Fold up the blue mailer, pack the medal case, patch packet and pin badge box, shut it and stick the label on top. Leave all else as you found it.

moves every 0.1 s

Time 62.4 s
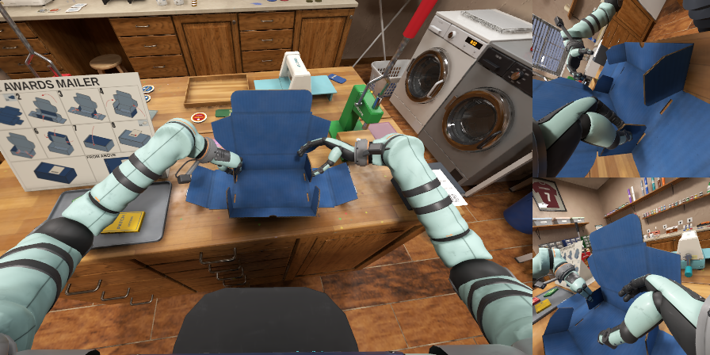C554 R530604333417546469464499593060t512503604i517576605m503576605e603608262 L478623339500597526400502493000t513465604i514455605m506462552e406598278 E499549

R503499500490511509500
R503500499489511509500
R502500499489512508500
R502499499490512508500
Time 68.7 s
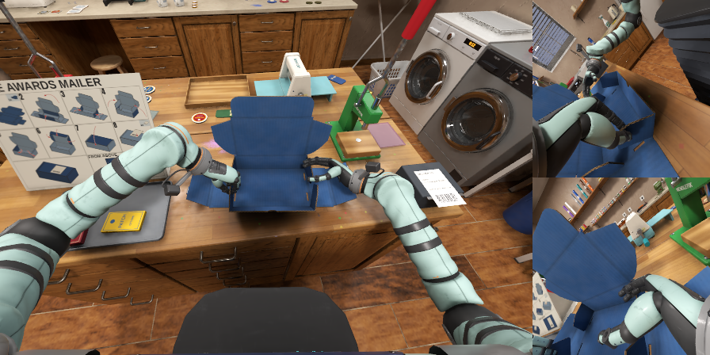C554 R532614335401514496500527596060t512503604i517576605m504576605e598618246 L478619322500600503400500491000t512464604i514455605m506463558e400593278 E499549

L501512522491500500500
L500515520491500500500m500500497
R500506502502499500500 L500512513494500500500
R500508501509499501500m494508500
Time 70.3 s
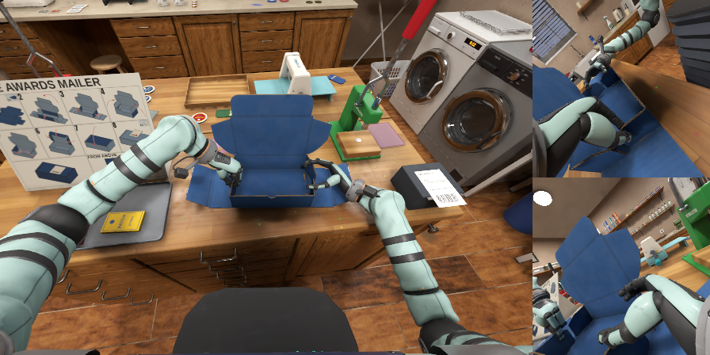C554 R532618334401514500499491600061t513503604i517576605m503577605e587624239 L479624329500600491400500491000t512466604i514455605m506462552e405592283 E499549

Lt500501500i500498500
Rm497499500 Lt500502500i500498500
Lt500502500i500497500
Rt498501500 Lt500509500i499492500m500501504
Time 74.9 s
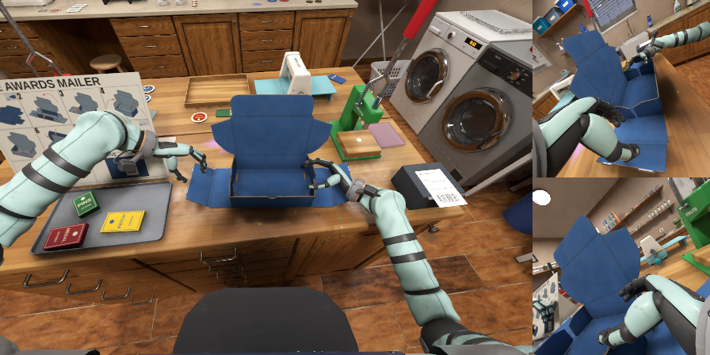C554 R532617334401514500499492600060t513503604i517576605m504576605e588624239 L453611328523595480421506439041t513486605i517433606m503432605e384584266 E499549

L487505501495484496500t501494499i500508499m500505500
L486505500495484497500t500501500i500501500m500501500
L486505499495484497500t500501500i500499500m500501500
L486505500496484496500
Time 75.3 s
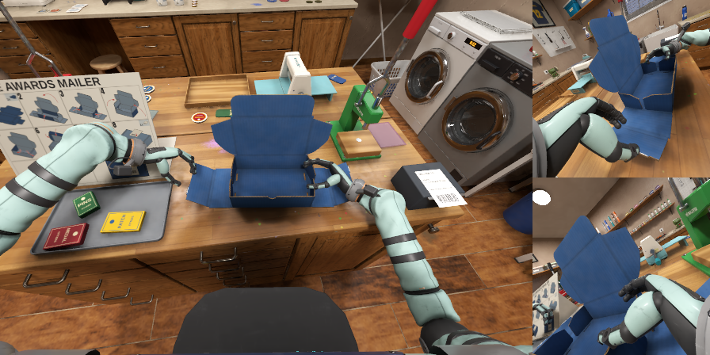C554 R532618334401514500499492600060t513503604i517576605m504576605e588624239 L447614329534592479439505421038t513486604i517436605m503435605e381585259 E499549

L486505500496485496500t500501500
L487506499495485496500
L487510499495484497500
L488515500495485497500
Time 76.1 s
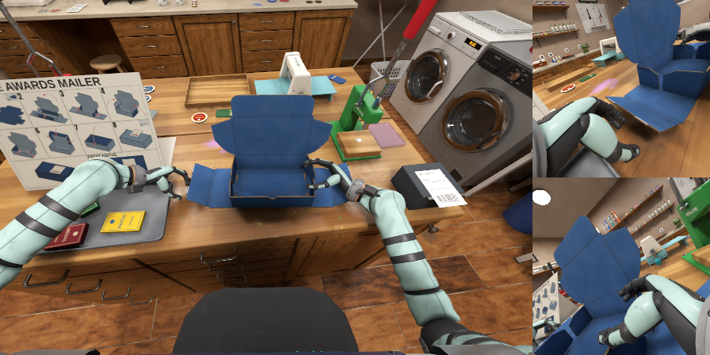C554 R532618334401514500499492600060t513503604i517576605m503576605e588624239 L442631329547587484467500405038t513486604i517435605m503436605e381593248 E499549

L518506500
L519503500
L520502499i501500500m500498501
L520500499m500496502
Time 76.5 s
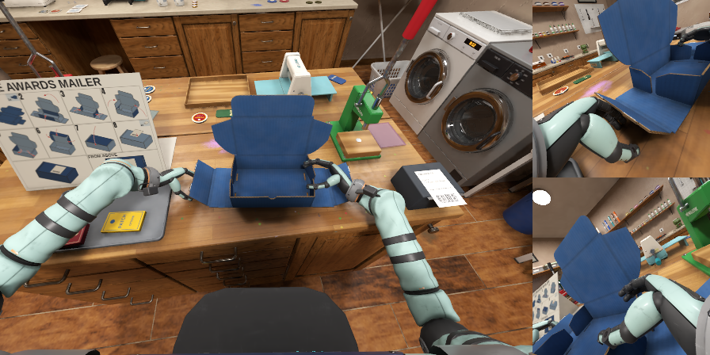C554 R532618334401514500499492600060t513503604i517576605m503576605e588624240 L449632329547587485468501405037t513486604i518435605m504439604e384596250 E499549

L518490500499501500500
L515480500500503500500m499495502
Rm497499501 L510480502505508500500m500499500
Rt495501500 L507485502508513500500
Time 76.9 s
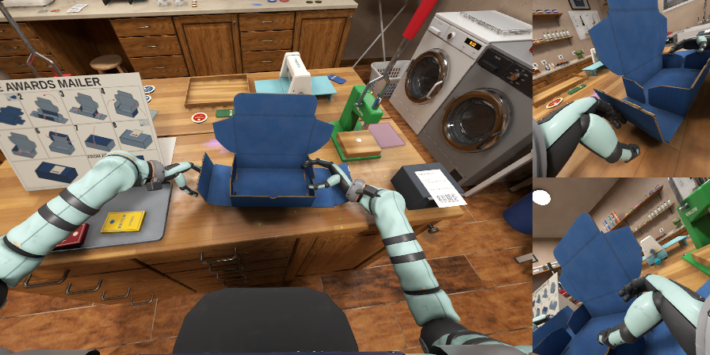C554 R532618334401514500499492600060t513503604i517576605m503576606e588624239 L454625329546588485460505409038t513486604i517437605m503434606e385595254 E499549

L506488502509516501500m500501500
L506489502509517501500m500501500
Rm497500499 L507489502510516500500i501497500
L508490502510516500500i501496500
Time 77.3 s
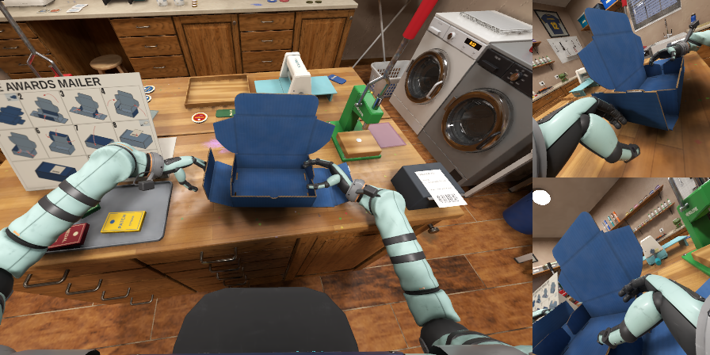C554 R533618334401514500499492600060t513503605i517576605m503575606e588624239 L456621330541590487439517422037t513486604i517438605m503435605e386594257 E499549

L509490503509516500500e508504510
L510490503509516501500i501495501e509504511
L510491503510516501500
L510492503510516500500
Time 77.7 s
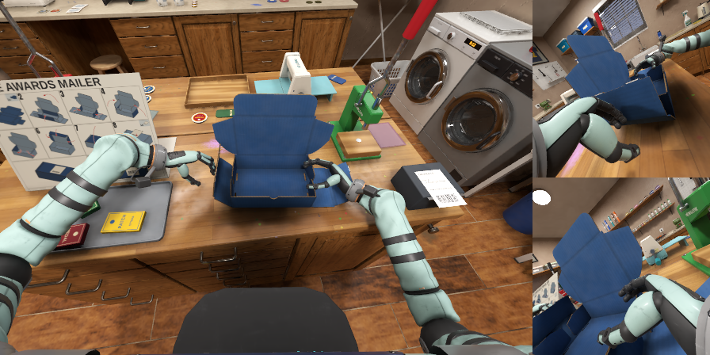C554 R532618334401514500499492600060t513503605i517576605m503575605e588624239 L460618332538592491422526443038t513486604i518435606m503435605e389595261 E499549

L511493503509516500500
Rt495502499 L512493504509516501500
L513493504509516501500
L513494503509516501500i500497500
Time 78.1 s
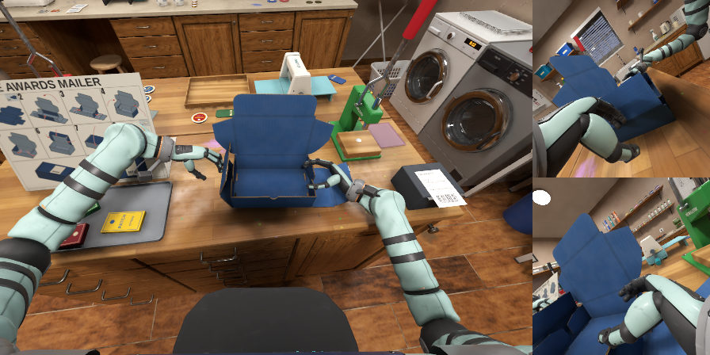C554 R532618334401514500499492600059t513504604i517576605m503575605e588624239 L465615334535593495411532468038t513486604i518435606m503435605e393596268 E499549

L513495503510515500500
L514496503510515500500
L518497503508513501500
Rt495500500 L521498502506510501500
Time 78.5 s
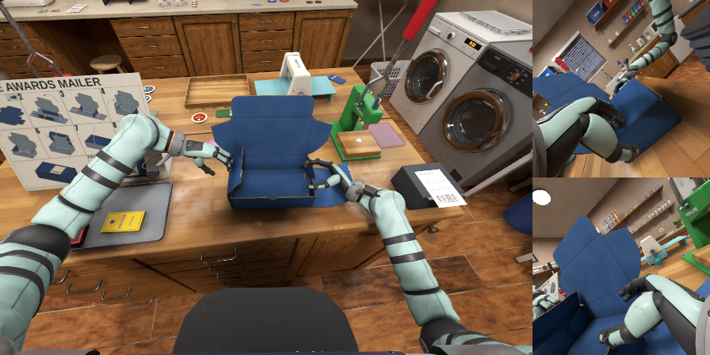C554 R532618334401514500499492600059t513504604i517576605m503575605e588624239 L471614335534594500406534492039t513486604i518434606m503435605e399596274 E499549

L521500502503505501500
L520503502501502503500i500498500
L517506501500501508500
L514509500500500512500
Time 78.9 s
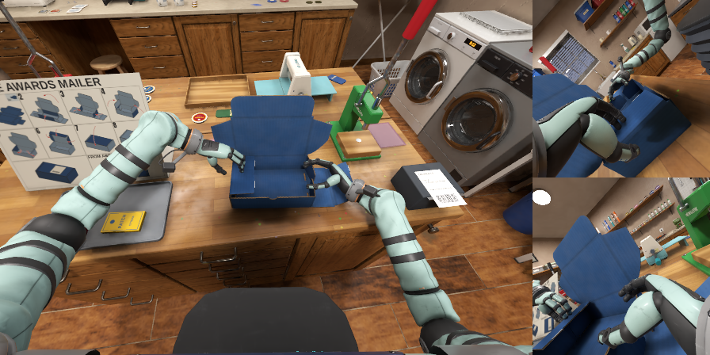C554 R532618334401514500499492600060t513503604i517576605m503576605e588624239 L479616336526596500404526496038t513486604i518433605m504438604e404595279 E499549

L510510500500501514500i500502500m500497501
L507510501500501515500m500497501
L505510501500501515500
L504509500500501513500
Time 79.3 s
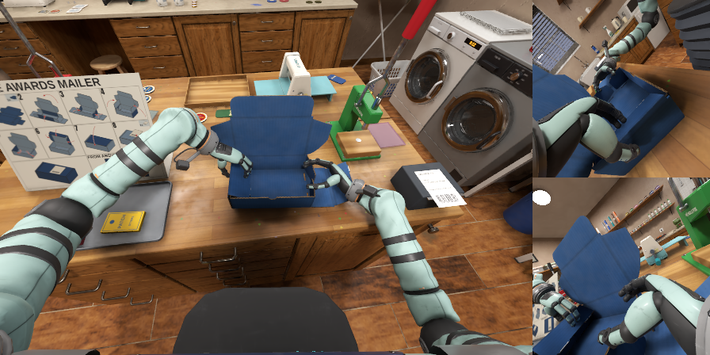C554 R532618334401514500499492600060t513503604i517576605m503576605e587624239 L481621336505600500400505498039t513486604i518435605m504434605e407591285 E499549

Rm498501500 L502504500501501508500
L501500500
hold
Lm500501500
L500500499t500495500i499504500m500502500
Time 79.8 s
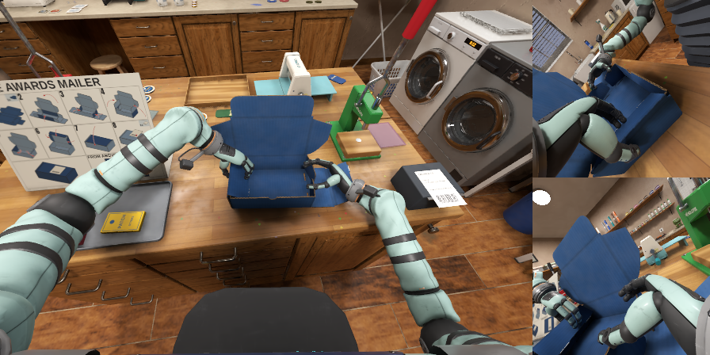C554 R532618334401514500499492600060t513503604i517576605m504576605e588624239 L481622336500600501400500499040t513486604i518435605m504434605e409589287 E499549

L500503496t500492499i500505499m500503499
Rm497500501 L499505493
L498506494504500500500t501492499i500505499m500503499
L498507497509500500500t502492499i500505500
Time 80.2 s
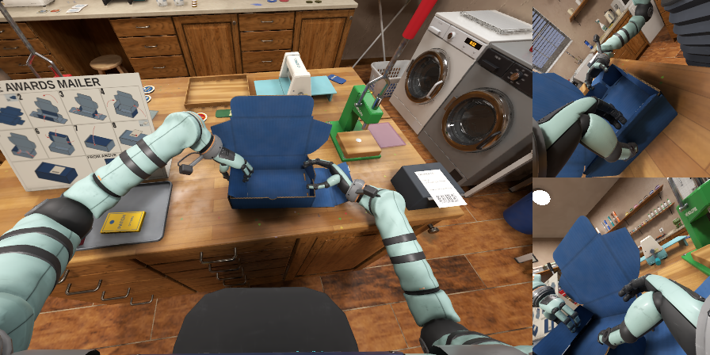C554 R532618334401514500499492600060t513503604i517576605m504576606e588624239 L481624334500600503400500499032t512482604i518438605m504437605e407591284 E499549

Rm497499500 L498507498512500501500i500506499m500503500e496515486
L497508499513500501500t501493499i500506499m500503500
Rm497499499 L497508499515500500500t500493499i500506499m500504500
L497507499516500500500t500492498i500506499
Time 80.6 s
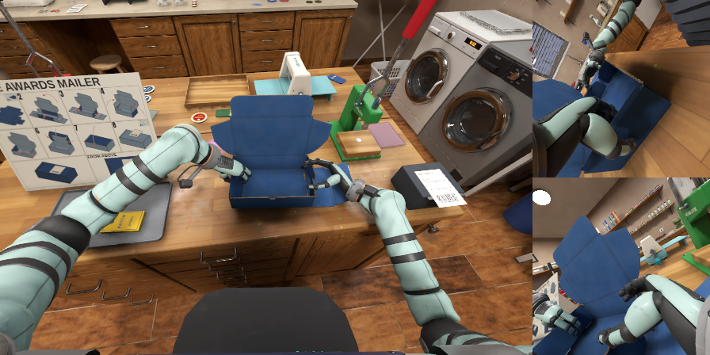C554 R532618334401514500499492600060t513503604i517576605m504576606e587624239 L480627335500597523400500498023t513476603i518442604m504440604e405597278 E499549

L496507499517500501500t500492498i500507499m500503500
Rm497499500 L496507499518500501500t501491498i500509499m500503500
L497507500517500501500t501492498i500510498m500503499
L498506500516500501500t501491498i500511498m500504499
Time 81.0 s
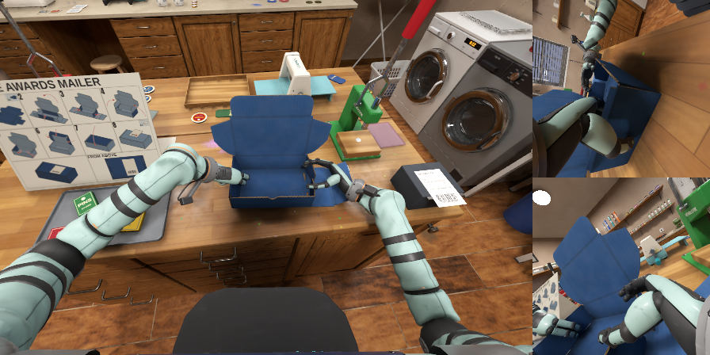C554 R532618334401514500499492600060t513504605i517576605m503576605e587624240 L479628335499588547400500498016t513473603i518445604m504444604e403604269 E499549

Rt496500500 L498505499517500501500t501490497i499511497m500504499
L499506499518500501500t502489497i499511497
Rt496499500 L499507500518500501500t502487496i499511497m500503499
L499508500516500500500t503486495i500512496m500503499e505517473
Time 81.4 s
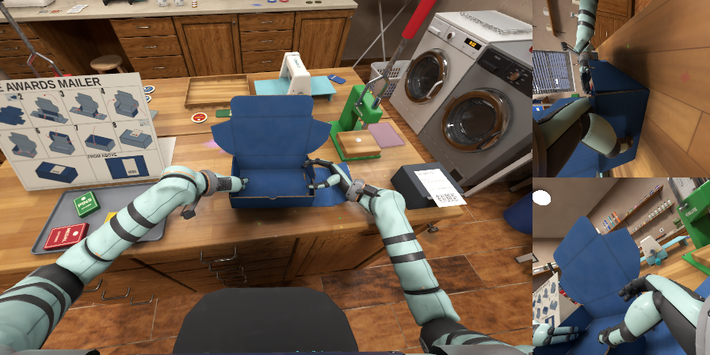C554 R532618334401514500499492600060t513503605i517576605m503576605e587624240 L479629335499573568400500498012t512472603i517448604m504447603e403610260 E499549

L499510500513500501500t503484494m500503499
L498512500511501501500t502482493m500503499
L498513500509502500500t502480493i499507498
Rt496500499 L498512500508502499500t502480492m500502500
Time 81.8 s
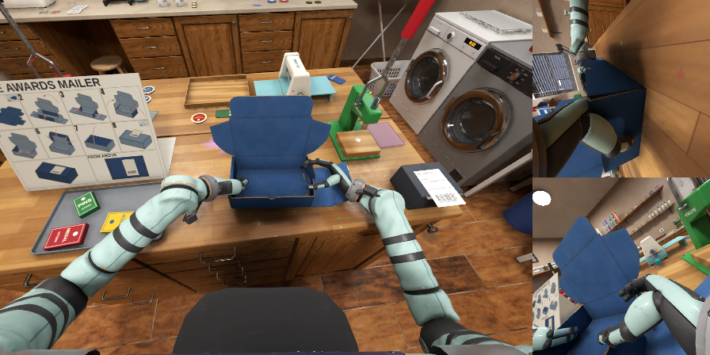C554 R532618334401514500499492600060t513503605i517576605m503576605e587624240 L478629335497567574400499496007t513472603i517455602m504451602e405613256 E499549

Rm498498500 Lt502479491i500506498
Lt503478491i500507497
Lt502481492
Lt501492498i499503499
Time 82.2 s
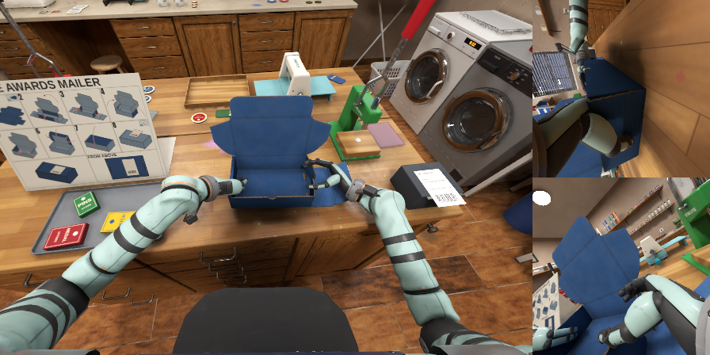C554 R532618334401514500499492600059t513504604i517576605m503575605e587624240 L478629335496567574400499496006t513472603i517455603m504452602e405614256 E499549

Lt500501500i499500500m500499500
Lt500501500i500499500m500498500
Rt496498499 Lt500501500i500498500m500497500
Lt501501499i500497500m500497500
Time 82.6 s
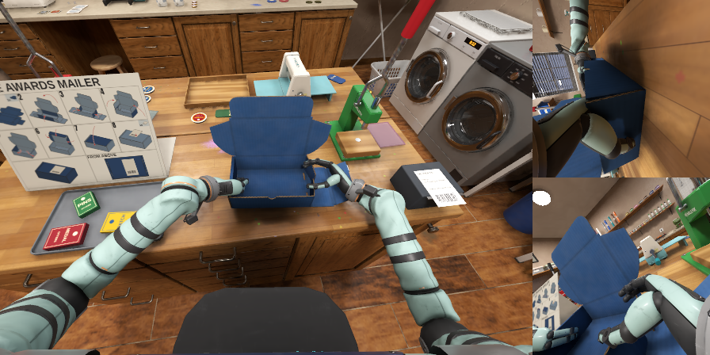C554 R532618334401514500499492600059t513504604i517576605m503575605e587624240 L479629335497567574400499497011t512475604i517454603m504450602e405614255 E499549

Rm498500499 Lt501502499i500495500m500496500
Rm498500500
Lt501501500
Rt495497500m498501500
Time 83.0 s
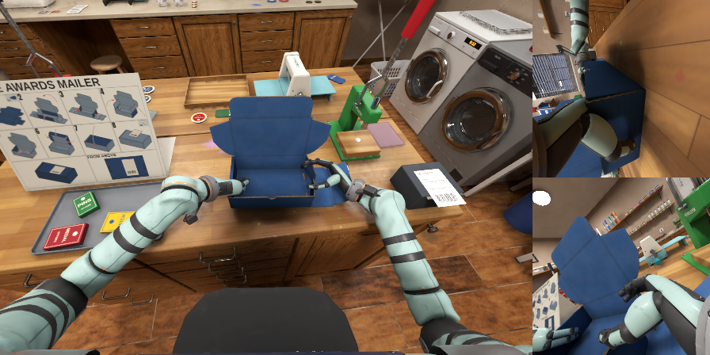C554 R532618334401513500499492600059t513504604i517576605m503575605e587624240 L479629335498567574400500497017t513477603i517449603m504446602e404613255 E499549

hold
L496505501501501500500t500501501i500497502m500498502
L496498502494501499500t499502501i501495502m500497502
L497487503491501498500i501494502m500496502
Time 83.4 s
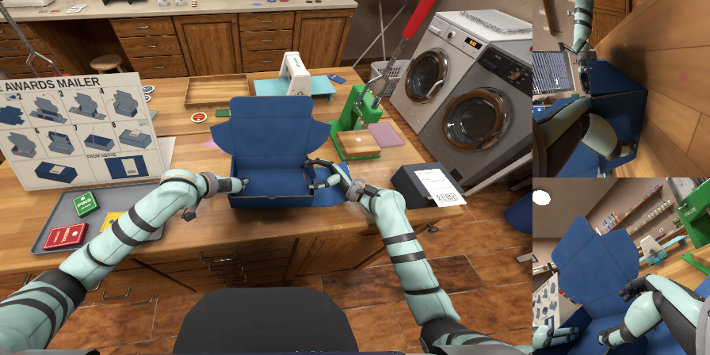C554 R532618334401514500499492600060t513502605i517576605m504575605e587624239 L478628334498574567400499497021t513479604i517446604m504444604e404611258 E499549

L498478503489501499500
L500473502486501499500i500497501
Rm497502501 L501470502485501500500
Rt496499500 L501469502484500500500e499473531
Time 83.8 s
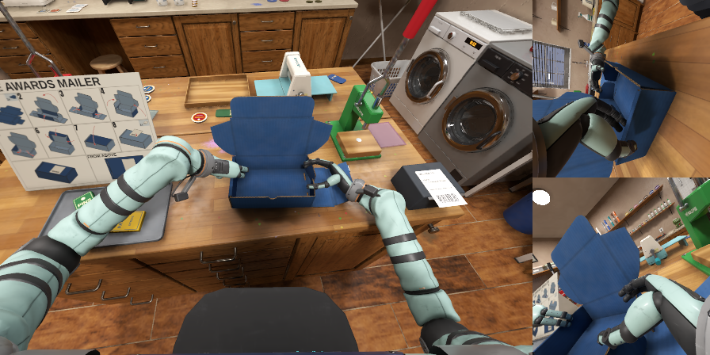C554 R532618334401514500499492600061t512502605i517576605m504575605e588624239 L478617335499587550400500498025t512480604i517442605m504442605e402601271 E499549

Rt496500500 L501471502483500500500
L508481502483499499500
L518494501482497499500
Rt496500499 L524501500482496499500
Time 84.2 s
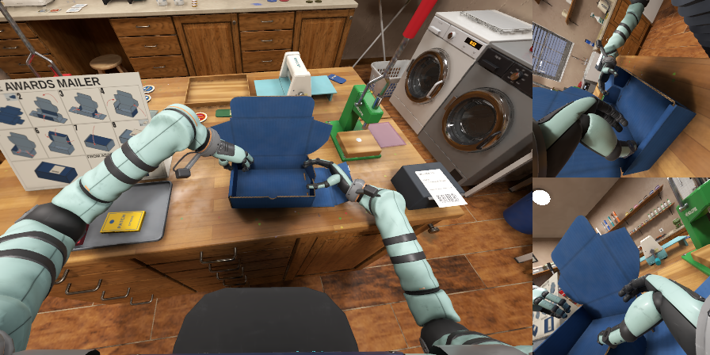C554 R532618334401514500499492600060t512502605i517576605m503575606e588624239 L484612335499597524400500495025t512480604i517442606m504442605e405591283 E499549

L525503500482496499500
L525510501484496499500
Rm497502499 L524520501486497499500
L520533500491498499500
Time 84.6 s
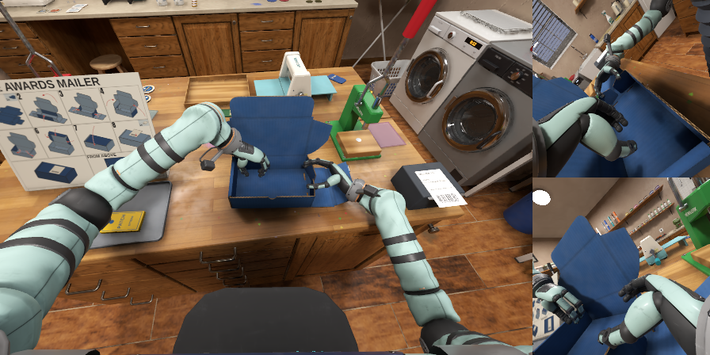C554 R532618333401514500499492600060t512503604i517576605m503575605e587624239 L494619334499600501400499490025t512480604i517442606m504442605e415590290 E499549

L514543499e519524490
L507534499
L502518499
L500510499
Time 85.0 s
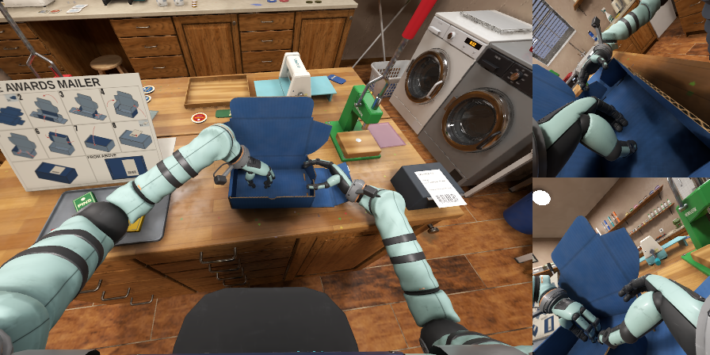C554 R532618334401514500499492600060t512503604i517576605m503576605e587624239 L498632334500600500401500490025t512480604i517442605m504442605e421598287 E499549

L500508500
Rm498501500 L499508500i500499500m500499500
L498508500i501498500
Lt501500501
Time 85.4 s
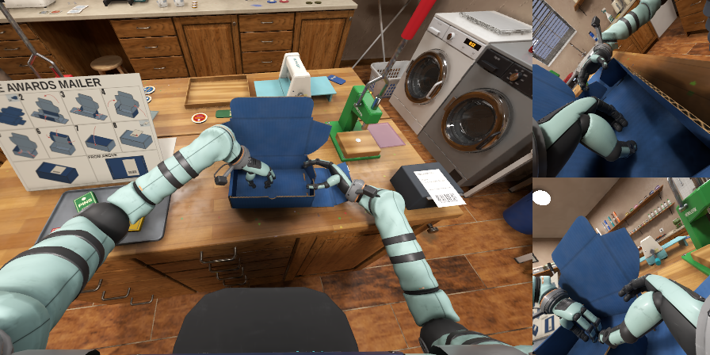C554 R532618334401514500499492600059t512504604i517576605m503576605e587624240 L498632335500600500401500490025t512480604i517443605m504442605e421598287 E499549

Rt497498499 Li501498501
Lt501499500i500499500
R496502500 Lt501495499i500502500m500501500
R492502500t497497500 Lt501492499i500504500m500502500
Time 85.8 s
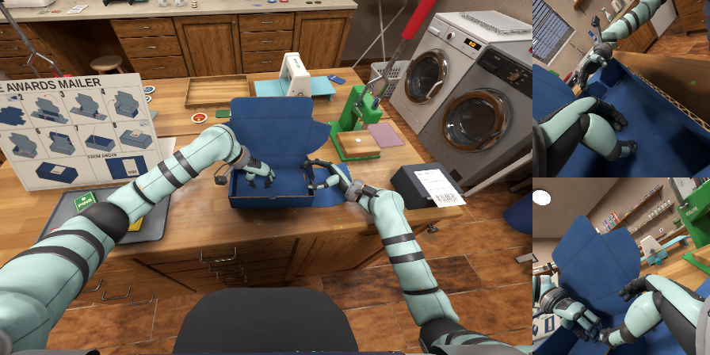C554 R531618334401514500499492600058t513505604i517576605m503576605e587624240 L498632335500600500401500490025t513479604i518442605m504442605e421598287 E499549

R490502501t497496500 Lt501492499i500505500m500503500
R490501501m498500501
R496487501500499498500t497497500e503499504 Lt501494499i500503499m500501500
R504470501500498495500e517493510 Lt500498500i500502500m500499500
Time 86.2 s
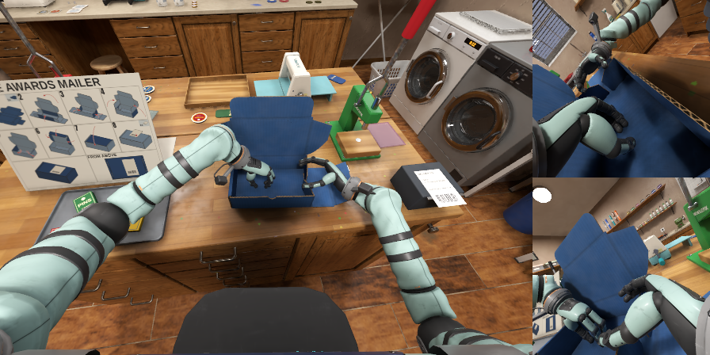C554 R529614334401516499498492600062t510501604i517576605m502576606e586624240 L498632335501600500401501490019t513475604i518444605m504444605e421598287 E499549

R513471501500497491500t500501500m501500500 Lt500501500i500501500
R519484500501496487500t502502500 Lt500502500i500500501
R522491501502495485500 Lt500503500m500499500
R522494501502494484500t502501500 Lt500503501i500499501
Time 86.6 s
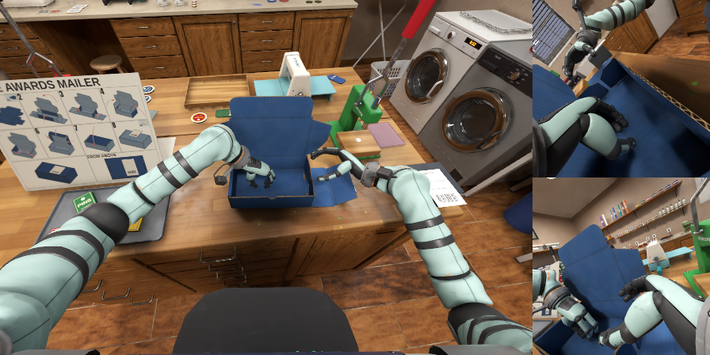C554 R538608334407536493490491599061t512502604i517576605m503576606e599617246 L498632334501600500401501490020t513476603i518444605m504443605e421598287 E499549

R521495501502494484500 Lm500499501
R521495501502495484500
R521495501502495484500 Lt499503501
R521495500501495484500 Li500498500m500499500
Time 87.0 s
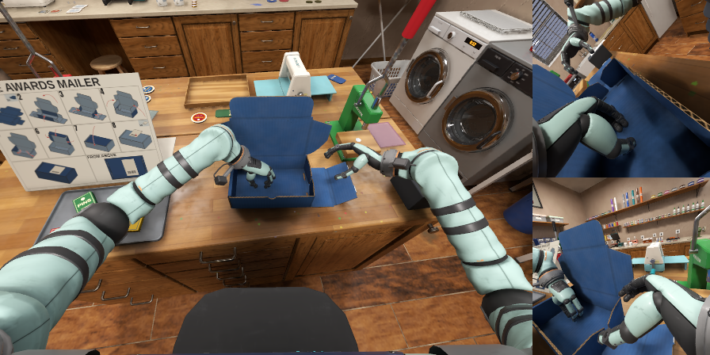C554 R548607334419558488480492598060t512503604i517576605m503576606e610608250 L498632334501600500401501490020t513476604i518444605m504443605e421598287 E499549

R513496500501496489500
R504498500
R499499500500500499500
Li500498501
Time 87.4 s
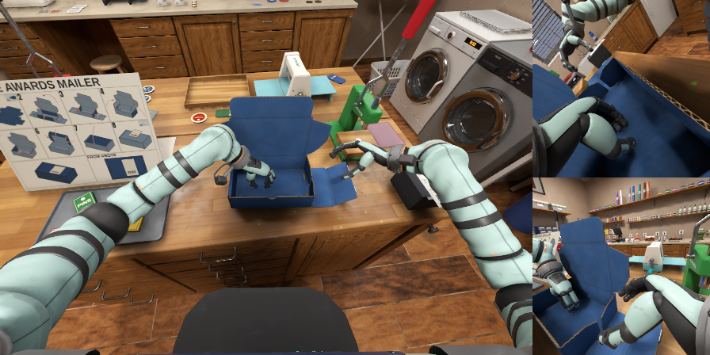C554 R551607334424563487477493597060t512503604i517576605m503576606e614604252 L498632334500600500401500490020t513475603i518444604m504442605e421598287 E499549

R499499500
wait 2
R498499501
R497500502
hold
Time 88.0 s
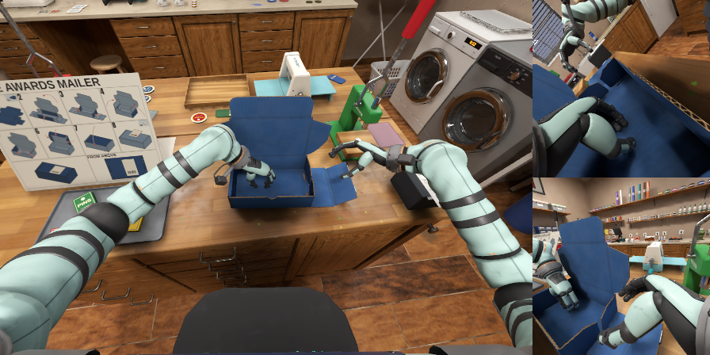C554 R550607334424563487477493597060t512503604i517576605m503576606e614604252 L498632334500600500401500490020t513475603i518444605m504442605e421598287 E499549

hold
R501500500500500499500t500501500i500499500
R513505498501498493500t500507500i500493500m500494499e505496498
R526510496501495487500t500511500i500489500m500489499e511490496
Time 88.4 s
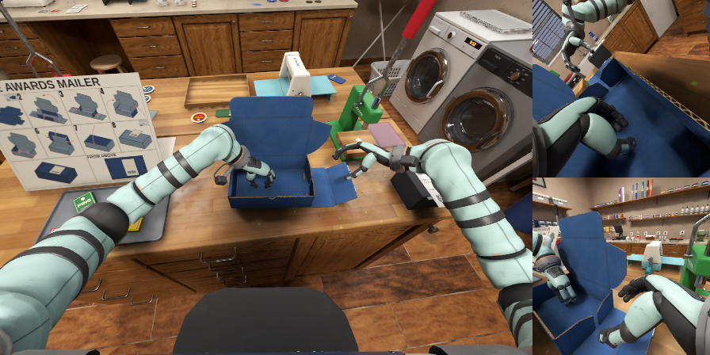C554 R555609334429569486474494596054t512506604i517572605m503573605e615603252 L498632334500600500401500490020t513475603i518444605m504442605e421598287 E499549

R531512495501494485500t500505500i500497500m500499499
R532513495502495484500t500501500i500499500m500499500
R530517495502495484500t500503500i500497500m500496500
R527522495501495486500t500505500m500496500
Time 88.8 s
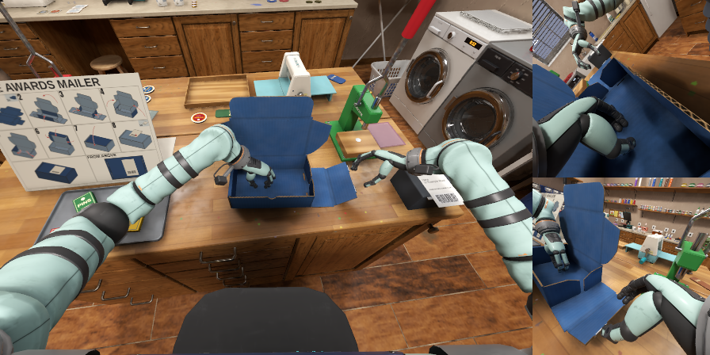C554 R569617332448583483466498594044t512511604i517567605m503568605e620597250 L498632334500600500401500490020t513475604i518444605m504442605e420598287 E499549

R516532497500497491500t500501500i500498500m500499500
R503538499500499496500t500501500i500499500m501500500e488517495
R492528499500499498500t501506500i500495500m500497500e487517497
R485513499t500501500i500499500m500498500
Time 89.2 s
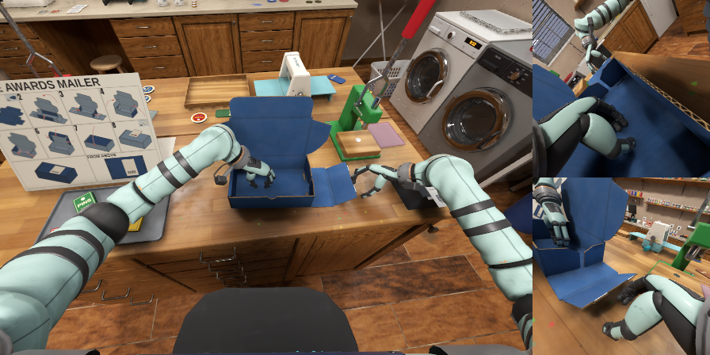C554 R570631331453586481463500593037t513515604i517563605m503566605e617602248 L498632334500600500401500490020t513475604i518444605m504442605e420598287 E499549

R481505500t500504500i500497500
R481502500t500498500i501502500m500499500
R481502499m500501501
R480500499m500502502
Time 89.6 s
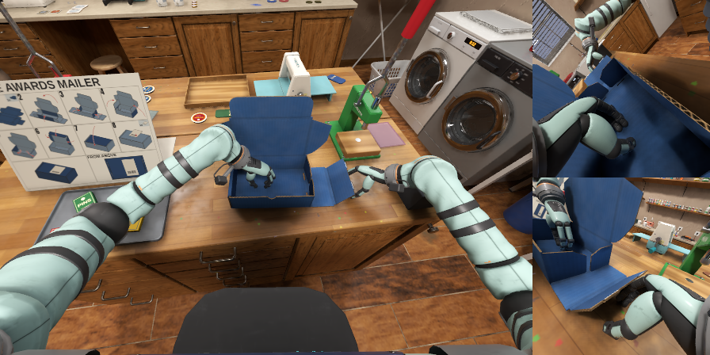C554 R563632331453587482463500593036t513514605i518564605m504562603e615604249 L498632335500600500401500490020t513475604i518444605m504442605e420598287 E499549

R481490499
R484480500501498500500i500501500m500504503
R490480501505492500500m500501500
R494485501508487500500
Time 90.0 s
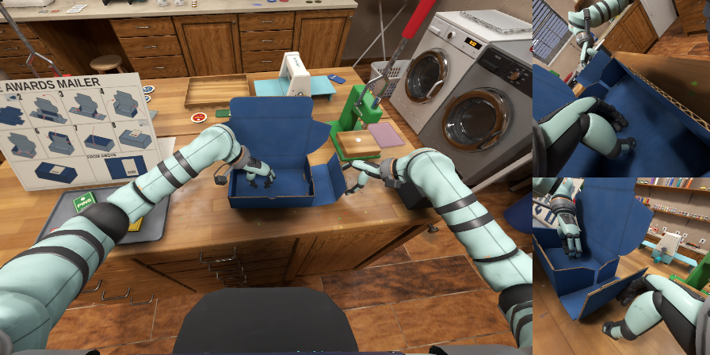C554 R558625331455588483456495590038t513514604i518565605m504565606e615603252 L498632334500600500401500490020t513475604i518444605m504442605e421598287 E499549

R495488502509485500500m500499499e496501508
R494489502509484500500e494501509
R493489502509484500500
R492489503510484500500
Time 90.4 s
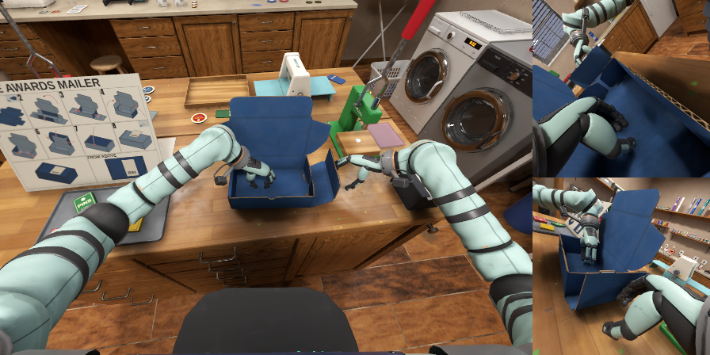C554 R556621332459590485436483575038t513514604i517564605m504565605e613603255 L498632334500600500401500490020t513475604i518444605m504442605e420598287 E499549

R492491503510484500500
R491491503509484500500
R490491503509484500500
R489492503509484500500
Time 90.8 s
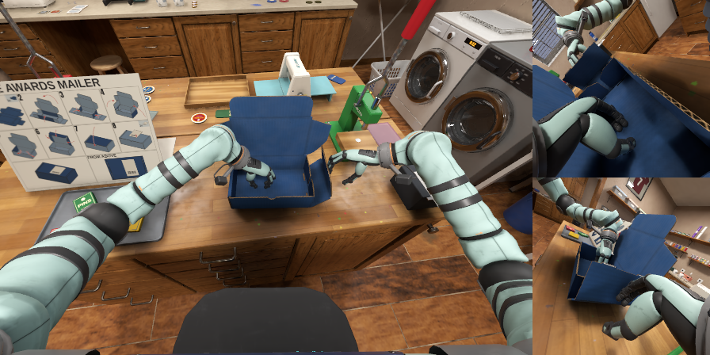C554 R552618333462592489420474554038t513514604i518564605m504565605e611602261 L498632334500600500401500490020t513475604i518444605m504442605e420598287 E499549

R489492503509485500500
R488493503509485499500i501502501
R487494503510485499500i501503501
R486495503510484500500
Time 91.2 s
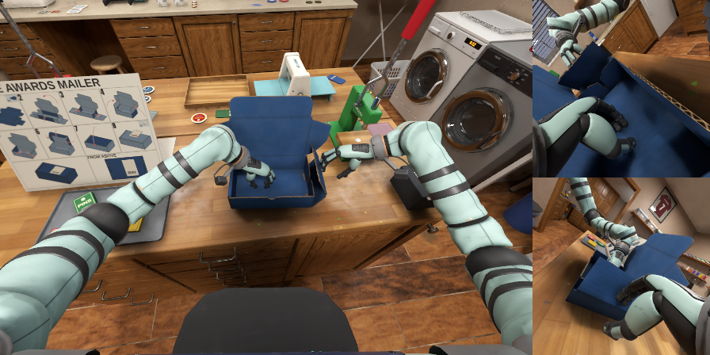C554 R547615335465593494410468529038t513514604i518564606m504565605e607602267 L498632334500600500401500490020t513475604i518444605m504442605e420598287 E499549

R486496503509484500500
R485496503509485500500i500503500e487501515
R482497502508487499500e486502513
R479498502506490499500
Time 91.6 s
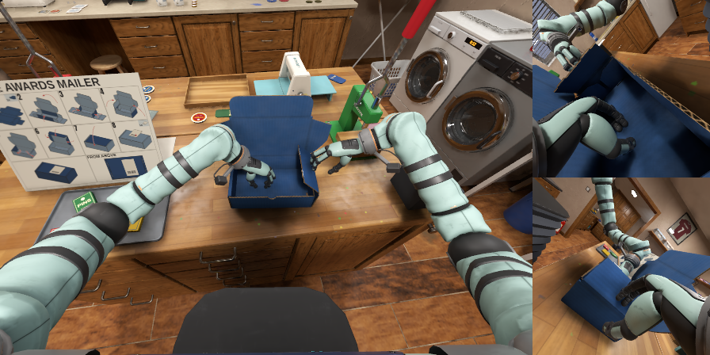C554 R541614336466594498406466504038t513514604i518565606m504565605e602601273 L498632334500600500401500490020t513475604i518444605m504442605e420598287 E499549

R479501502503495498500
R480503501501499497500
R483506501500499493500
R486510501500499488500
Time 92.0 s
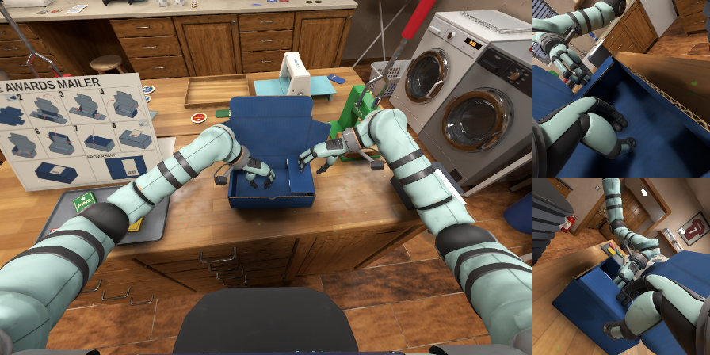C554 R533616337474596499404474500038t513514604i518566606m504563604e598601278 L498632334500600500401500490020t513475604i518444605m504442605e420598287 E499549

R489511500501499486500i499500500
R492510500501499486500i499498500
R494509501500499485500m500501501
R496509501500499486500m500501501
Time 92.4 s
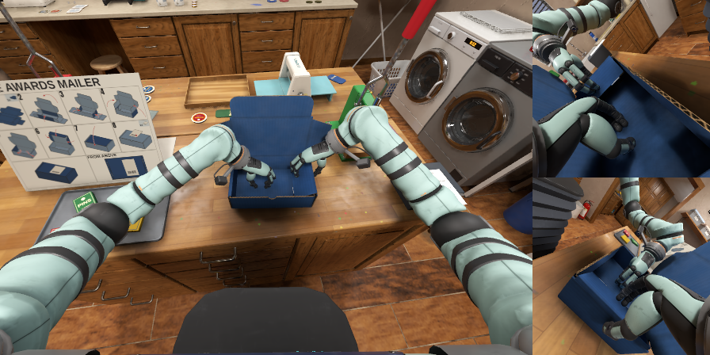C554 R531621337495600500400495498039t513514604i517565606m503565605e596598282 L498632334500600500401500490020t513475604i518444605m504442605e421598287 E499549

R498506500500499492500
hold
R499500500500500499500
R499499500i501500499m500499500
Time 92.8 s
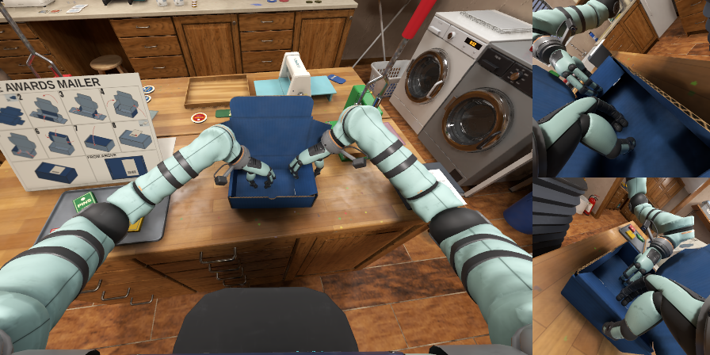C554 R531622337500600500400500498039t513513605i517565606m503566606e595596284 L498632334500600500401500490020t513475604i518444605m504442605e421598287 E499549

Rt500501500
hold
R500500500i500498500
R500502496t500501500i500496501
R500505493501500500500
